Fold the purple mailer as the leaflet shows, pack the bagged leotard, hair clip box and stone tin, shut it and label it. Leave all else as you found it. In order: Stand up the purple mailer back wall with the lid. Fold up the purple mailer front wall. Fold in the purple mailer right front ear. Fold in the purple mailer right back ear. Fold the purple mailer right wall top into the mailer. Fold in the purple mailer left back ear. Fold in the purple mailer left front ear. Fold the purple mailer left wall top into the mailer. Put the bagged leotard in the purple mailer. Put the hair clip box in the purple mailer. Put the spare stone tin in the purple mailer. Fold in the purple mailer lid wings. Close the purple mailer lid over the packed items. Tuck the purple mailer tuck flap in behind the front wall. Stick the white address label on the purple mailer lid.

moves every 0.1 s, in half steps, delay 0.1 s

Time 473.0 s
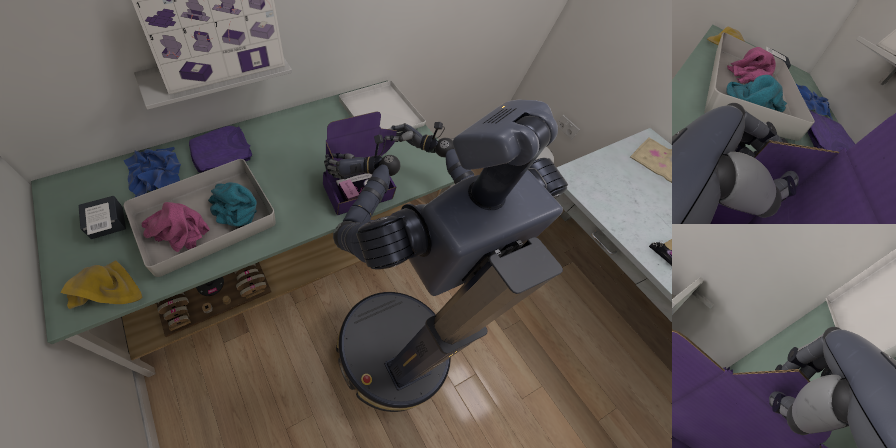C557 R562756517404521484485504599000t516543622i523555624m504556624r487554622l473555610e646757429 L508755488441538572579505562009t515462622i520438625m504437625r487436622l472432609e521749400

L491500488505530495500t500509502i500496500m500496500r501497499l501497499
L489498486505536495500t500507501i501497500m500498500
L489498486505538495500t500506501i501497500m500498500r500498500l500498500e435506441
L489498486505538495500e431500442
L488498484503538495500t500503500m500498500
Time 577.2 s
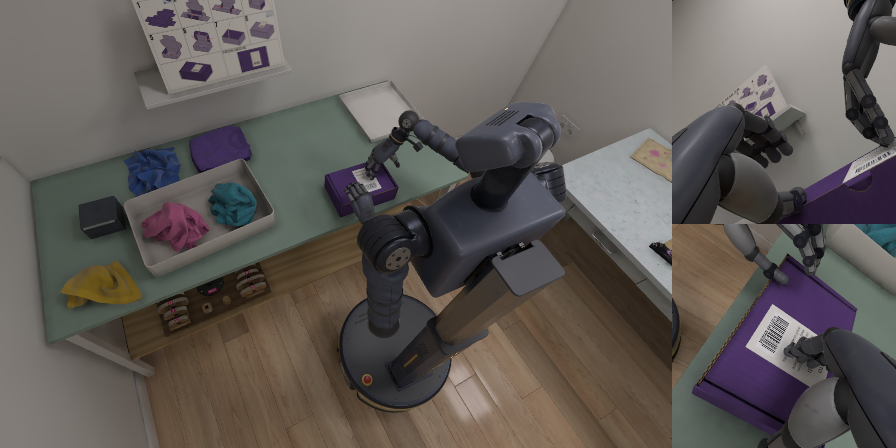C557 R563776487518598501410516460096t515488623i521604625m502605625r487607621l472604602e641737462 L532774463460538583516593466035t515477625i521428625m504427625r488427622l472425609e547759337

R523506451m502498501
R506504457m502499501
R489504463m502500501 Lt500513501
R470504470m502501500
R459504481m502504500 Lt500513501
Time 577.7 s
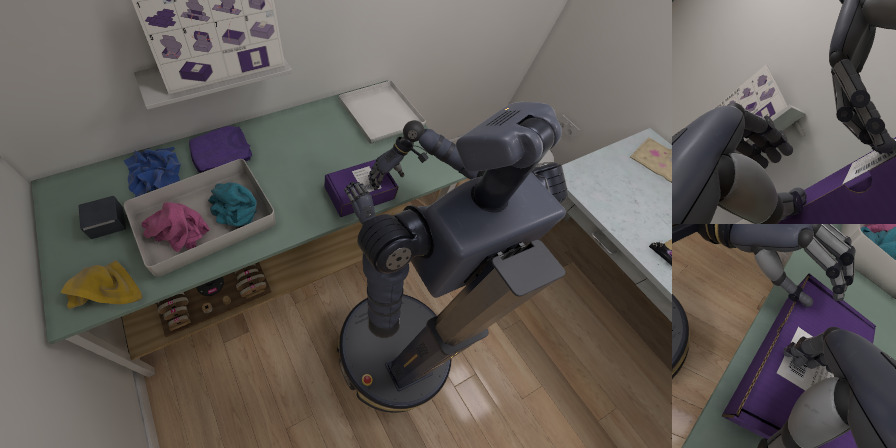C557 R563776478518598500410517460096t515488623i521604625m504601626r487607621l472604602e644740458 L532774463460538583516593466035t515478625i521428625m504427625r488427622l472425609e547759337

R461504509m501505499
R469504536m500506499 Lt500513500
R475504551m499506499
R476504553m498508499
R474504553m498509499 Lt500514500
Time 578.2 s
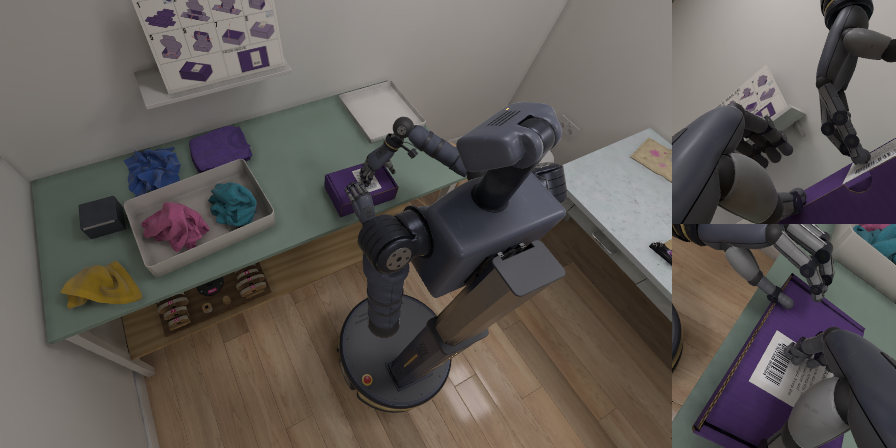C557 R555776485518598500410517459096t515488623i521604625m507602626r487607621l472604602e634737462 L532774463460537583516593466035t515478624i521428625m504427625r488427622l472425609e547759337

R475500551m497510499
R483480533m497511499
R493462514m496505499
R499468504m499498500
Rm500495501 Lt499515500
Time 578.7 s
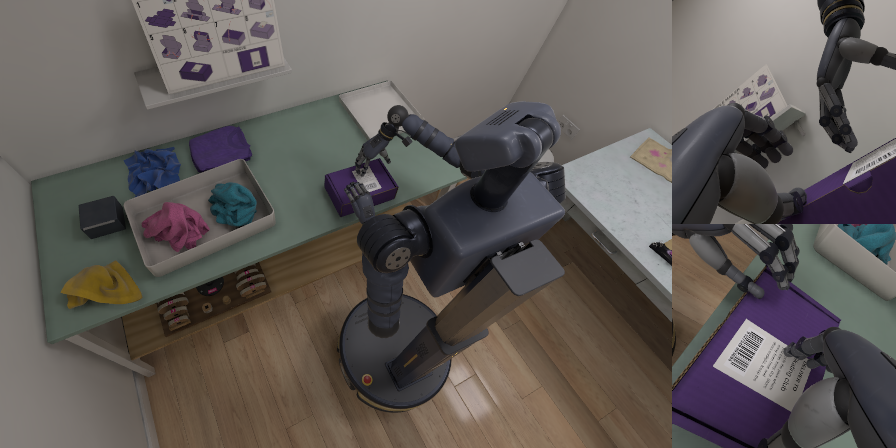C557 R551770492519598500410517459096t515488623i521604625m503611625r487607621l472604602e629732465 L532774463460538583516593466035t515478624i521428625m504427625r488427622l472425609e547759337

hold
hold
R499460502m500499500 L502478489t499515500i500499500
R504424501500502500500 L501448479t499519500i500497500m500497500r500497500l500497500
R536434504502512500500 L490450474t500509500i500497500
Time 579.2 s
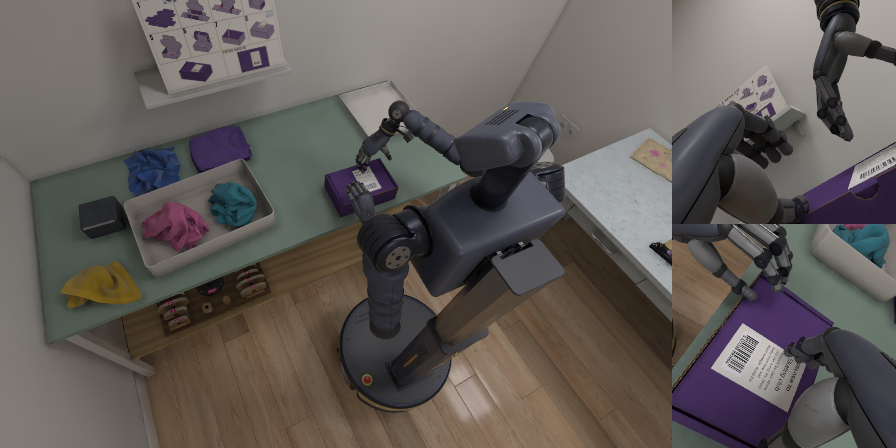C557 R552762492519598500410517460096t515488623i521604625m504607625r487607621l472604602e629730467 L532768461460538583516592465050t514492624i521427625m504427625r488426622l472424609e549758334

R571468506502524500500 L479474472t501496500i500495500m500495500r500495500l500495500
R591486509502530500500 L473486473t501491500
R595492510504532501500 L471488474t500495500i500495500m500495500r500495500l500495500
R595492510504532501500 L469490474t500498500
R594492509504532499500 L469492474t500502500i500495500m500495500r500495500l500495500
